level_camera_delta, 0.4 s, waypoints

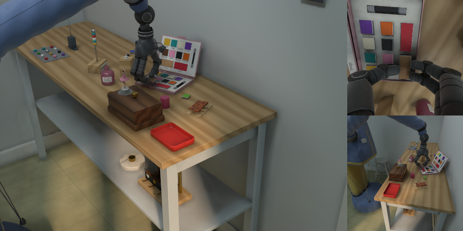R -124 690 1547, -1 100 1, -56 0 -83, 20, tips 0 -23 159, 15 20 160, -15 20 160. Base. Camera 717, -1 49 87, 100 3 0

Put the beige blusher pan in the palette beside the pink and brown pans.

R500509501500500499485t500504498i500495498m500497499 B500500500
